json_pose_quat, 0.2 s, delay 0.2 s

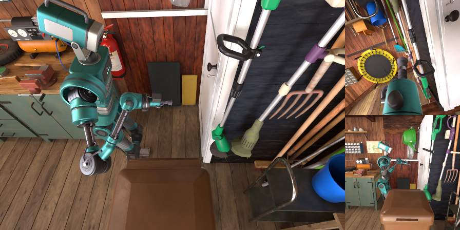R 399 -210 1181, 95 17 -28, -15 98 11, 40. Camera 452 -742 1811, -6 59 -80, 100 3 -5
{"arm": {"position": [0.399, -0.210, 1.181], "rotation": [0.595, -0.025, 0.798, 0.088], "gripper": 0.040}}

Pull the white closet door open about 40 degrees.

{"arm": {"position": [0.460, -0.128, 1.190], "rotation": [0.604, -0.030, 0.793, 0.070]}}
